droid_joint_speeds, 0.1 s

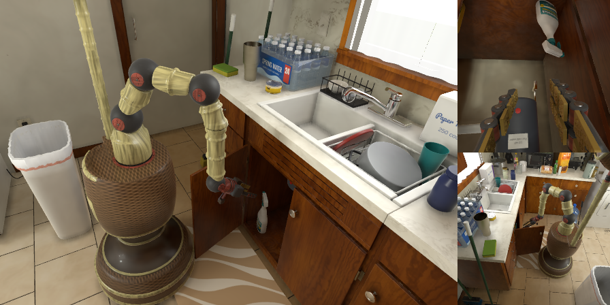R joints 46 30 56 94 -57 -50 2, 511 -235 538, 76 14 -63, -17 99 2, 49. Torso joints 26. Camera -130 -1106 1528, 41 71 -57, 87 -49 3

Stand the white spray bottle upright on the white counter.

[-0.12, 0.69, -0.02, -0.62, -0.10, -0.15, -0.04, 0.63, 0.000]
